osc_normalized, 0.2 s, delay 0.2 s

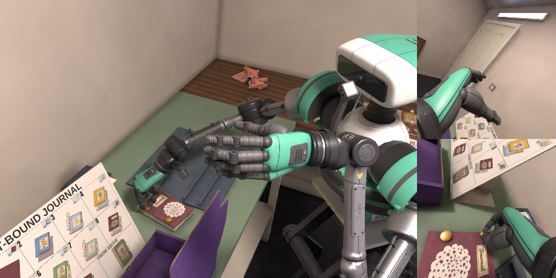R 571 -274 46, 2 0 -100, 98 18 2, 0, tips 14 37 122, 16 55 124, 6 45 63, -10 43 56, -22 41 51. L 498 180 610, 73 -67 -11, -68 -70 -22, 96, tips 15 12 123, 21 -106 124, 4 -106 125, -13 -107 122, -28 -104 102. Base. Camera 708 705 979, -27 -79 -56, -96 28 6

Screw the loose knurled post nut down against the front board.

[0.003, 0.004, 0.000, 0.003, 0.004, -0.236, 1.00, 0.000, 0.000, 0.000, 0.000, 0.000, 0.000, 0.000, 0.000, 0.000, 0.000, 0.000, 0.000, 0.000, 0.000, 0.000, 0.000, 0.000, 0.000, 0.000, 0.000, 0.000, -1.00, 0.000, 0.000, 0.000, 0.000, 0.000, 0.000, 0.000, 0.000, 0.000, 0.000, 0.000, 0.000, 0.000, 0.000, 0.000, 0.000, 0.000, 0.000]
